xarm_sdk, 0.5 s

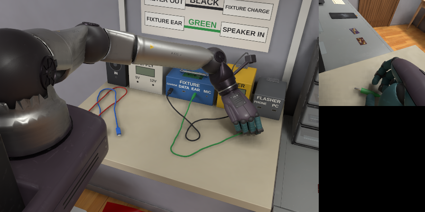R 531 -369 10, 22 -30 -93, -81 -59 0, 10, tips 17 29 106, 18 65 107, 6 44 74, -10 40 66, -22 39 60. Base. Camera -256 -306 579, 80 23 -55, 28 -96 1
arm.set_servo_cartesian([531.0, -369.5, 10.5, -179.9, -21.8, -54.0])
arm.set_gripper_position(87)
arm.move_thumb(17.2, 29.4, 106.3)
arm.move_index(17.5, 64.8, 107.4)
arm.move_middle(6.2, 43.5, 74.4)
arm.move_ring(-9.8, 40.2, 66.4)
arm.move_little(-21.6, 39.3, 60.1)
base.move(0.0, 0.0, 0.0)

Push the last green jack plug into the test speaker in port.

arm.set_servo_cartesian([532.1, -371.6, -5.2, -179.8, -21.7, -54.0])
arm.set_gripper_position(79)
arm.move_thumb(17.3, 31.5, 106.3)
arm.move_index(17.2, 62.2, 107.3)
arm.move_middle(6.2, 43.7, 74.6)
arm.move_ring(-9.8, 40.2, 66.5)
arm.move_little(-21.4, 39.3, 60.1)
base.move(0.1, -0.1, 0.0)
